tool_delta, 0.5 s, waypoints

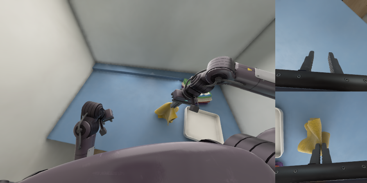R 207 479 251, -24 97 2, -97 -24 9, 4. L -188 567 189, 1 99 10, -94 5 -35, 36. Base. Camera 690, 0 80 59, 100 0 0

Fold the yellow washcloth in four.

R500502499500500500501 L500500500500500500500 B500500500
